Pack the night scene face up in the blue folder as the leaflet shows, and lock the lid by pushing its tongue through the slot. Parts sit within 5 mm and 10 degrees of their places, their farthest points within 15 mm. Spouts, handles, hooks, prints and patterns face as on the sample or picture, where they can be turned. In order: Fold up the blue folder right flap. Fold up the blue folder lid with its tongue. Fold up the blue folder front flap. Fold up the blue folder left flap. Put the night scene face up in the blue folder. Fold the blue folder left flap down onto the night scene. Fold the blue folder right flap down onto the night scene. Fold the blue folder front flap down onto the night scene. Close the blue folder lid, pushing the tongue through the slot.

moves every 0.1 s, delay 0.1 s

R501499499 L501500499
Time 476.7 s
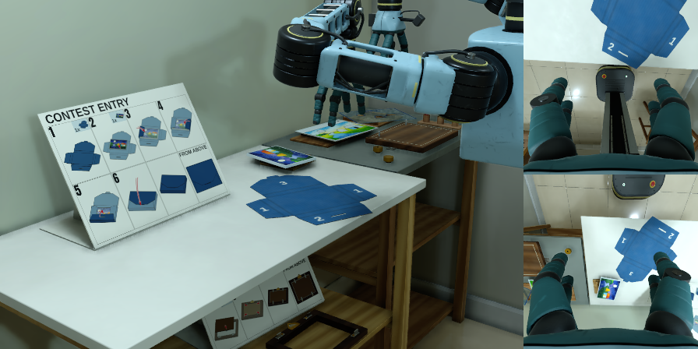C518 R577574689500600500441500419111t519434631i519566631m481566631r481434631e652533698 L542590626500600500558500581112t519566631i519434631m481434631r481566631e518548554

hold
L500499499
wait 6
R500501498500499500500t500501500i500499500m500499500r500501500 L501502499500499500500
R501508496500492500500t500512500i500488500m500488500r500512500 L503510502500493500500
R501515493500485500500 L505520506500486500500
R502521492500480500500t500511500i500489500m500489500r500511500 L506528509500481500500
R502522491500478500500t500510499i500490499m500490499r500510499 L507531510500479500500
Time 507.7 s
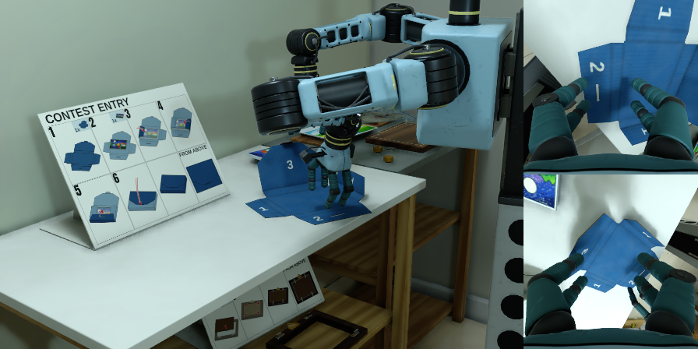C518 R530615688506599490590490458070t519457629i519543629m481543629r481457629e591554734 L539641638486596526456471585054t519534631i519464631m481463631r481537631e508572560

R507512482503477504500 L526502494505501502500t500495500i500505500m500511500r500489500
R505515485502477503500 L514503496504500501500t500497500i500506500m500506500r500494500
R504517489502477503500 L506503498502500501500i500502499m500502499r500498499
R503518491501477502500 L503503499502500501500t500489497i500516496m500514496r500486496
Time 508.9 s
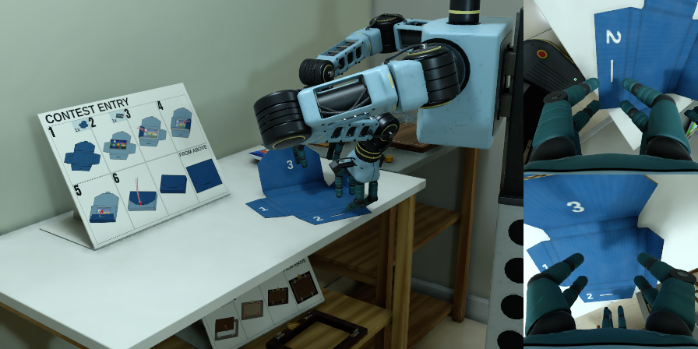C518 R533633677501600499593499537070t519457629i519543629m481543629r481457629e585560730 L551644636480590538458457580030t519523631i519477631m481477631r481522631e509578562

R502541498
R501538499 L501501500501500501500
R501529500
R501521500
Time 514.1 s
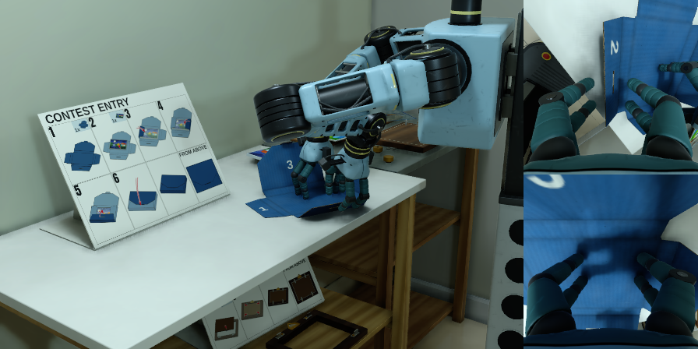C518 R533652676500600500589500546070t518456630i519543629m481543629r481457630e582569728 L544645638483592534458461582044t519530631i519470631m481470631r481530631e509576560

Rm500500501 L451503514
L458498510
Rt500501500 L468498504500500500500
L480498502499500500500
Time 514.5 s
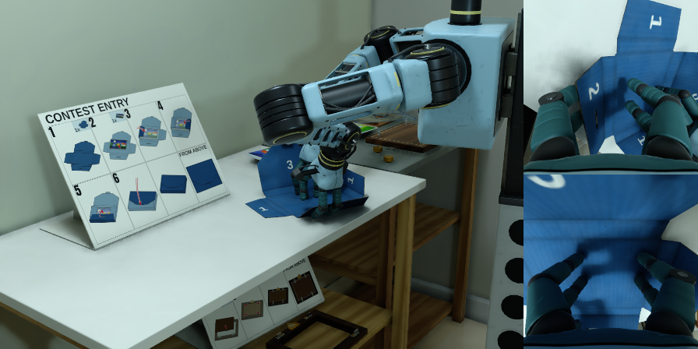C518 R533652676500600500589500546070t519457629i519543629m481543629r481457629e582569728 L529648641480589541460455579044t519530631i519470631m481470631r481530631e509573554

L489496503498500499500
L493493505
L495490508498500499500i500502499m500502500
L494488510498500500500
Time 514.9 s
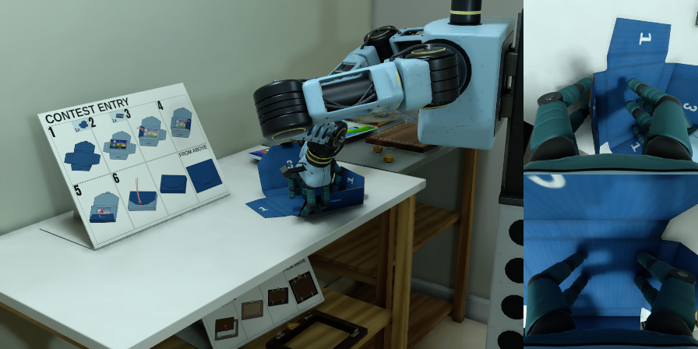C518 R533652676500600500589500546070t519457629i519543629m481543629r481457629e582569728 L524647642481590539459456580046t519530631i519468632m481468631r481530631e509571553

Ri500499501 L493488513498500500500i500504499m500504499
Rr500494500 L494490513498500500500
Rt500502500 L494493513i500505499m500505499
L495496511m500505499
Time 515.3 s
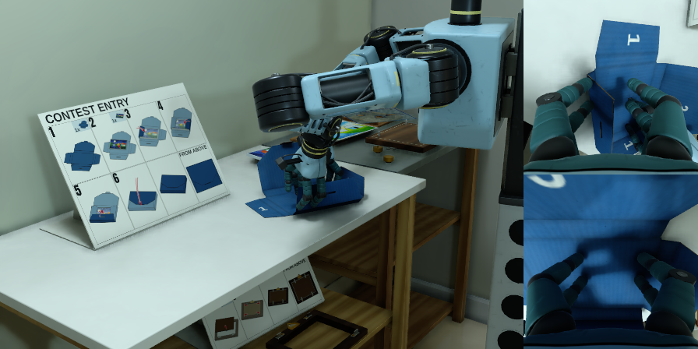C518 R533652676500600500589500546070t519457629i519543629m481543630r481457629e582569727 L521643645481591537459459581046t519530631i519468631m481468631r481530631e508569557

L496498509
Rm500501500 Li500504500m500505499
Ri500499500m500501500
Rm500501500r500495500 Lm500504500
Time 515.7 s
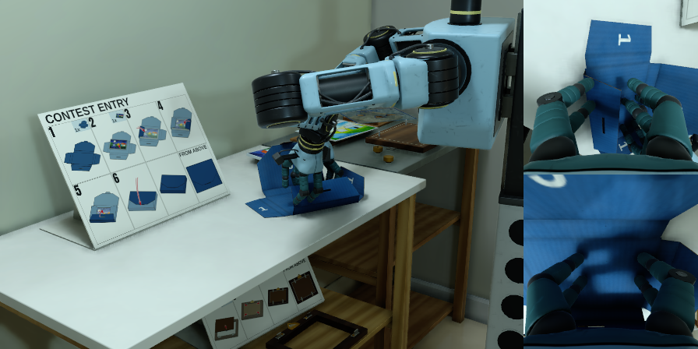C518 R533652676500600500589500546070t519457629i519543630m481543630r481457629e581569727 L520642648481591536459459582044t519530631i519470630m481470631r481530631e508568559

Rt500501501m500501500
Rm500500501
Rm500500501
Rm500500501 L500499501i500501500m500501500
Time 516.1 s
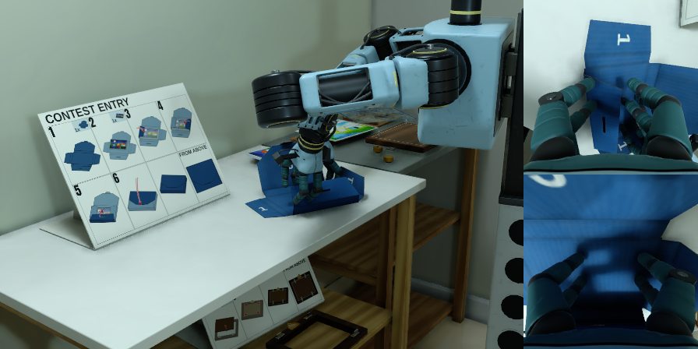C518 R533652676500600500589500546070t519457629i519544629m481543629r481455629e581569727 L520642648481591536459459581042t519530631i519472631m481472631r481530631e508568560

Ri500498500r500502500 L502491497e499491496
Rm500499500r500504500 L504481493i500500501
L506473487499501499500m500500501
Rr500503500 L505471484497503498500t500495500i500505500m500505500r500495500
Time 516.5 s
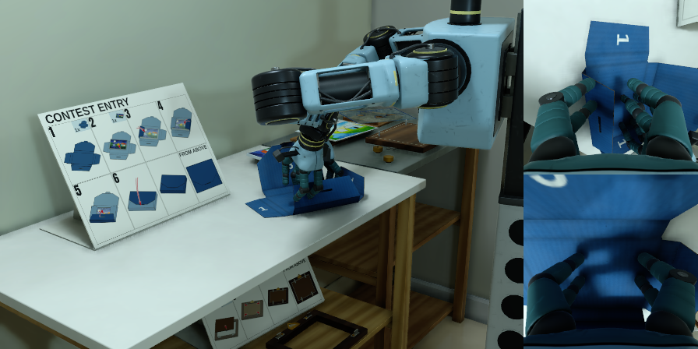C518 R533652676500600500589500546070t519457629i519544629m481544629r481454629e581569727 L520639647481591536459459581042t519530631i519472631m481472631r481530631e507566559

L500478483496509499500
Ri500497501m500499501r500503500 L494488483497516499500t500495500r500495500
L490497484498521500500t500497499i500505499m500504499r500495499
L487501485498523500500t500491497i500515496m500514496r500485496
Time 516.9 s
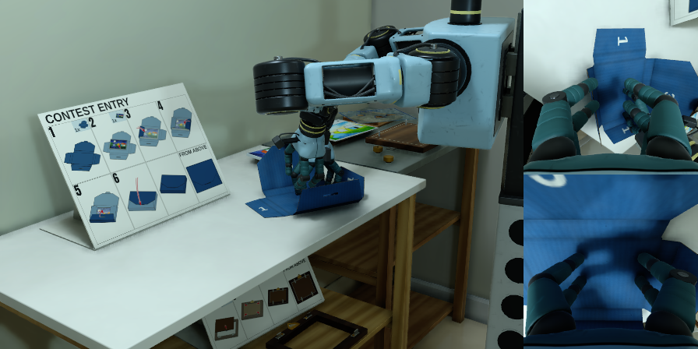C518 R533652676499600500589500546070t519457629i519544629m481543629r481456629e582569727 L521631642485592535466462586034t519525631i519476631m481476631r481526631e508561552

Rr500502500 L486503486498523501500t500496499i500505499m500505499r500494499
L486503488498523501500t500492499i500511497m500511497r500488497
L487503489499523501500t500504502i500493502m500494502r500506502
Rm500498501 L486503489499523501500m500493502
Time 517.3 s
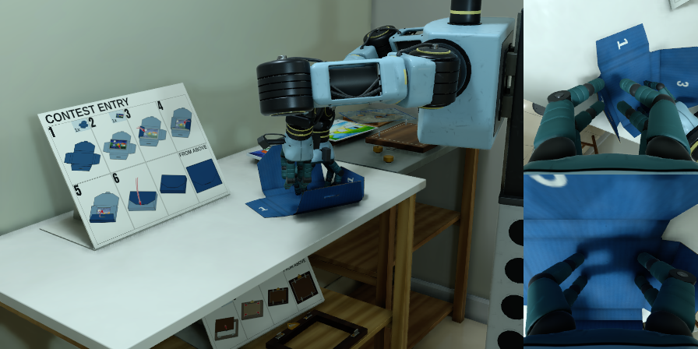C518 R533652676500600501589500546070t519457629i519544629m481544629r481457629e581568727 L517632637495593536490464593019t519519630i519484629m481484629r481517629e510560545

Rt499500500r500502501e499503499 L487503491499523500500r500508502e502497493
Ri500496501 L486504493499523500500
L486504497499523500500
Ri500496500 L486504499499523500500
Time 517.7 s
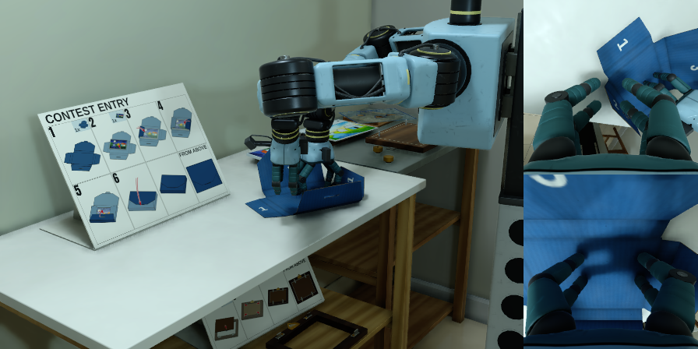C518 R533652676500600500589500546070t518457629i519544629m481543629r481457629e581568727 L512633633504594535516465592029t519523631i519478631m481478631r481522631e511559541

L486505502500523500500
L485505504500523500500
L485506508500523500500
Rt501500500 L485506511500523500500
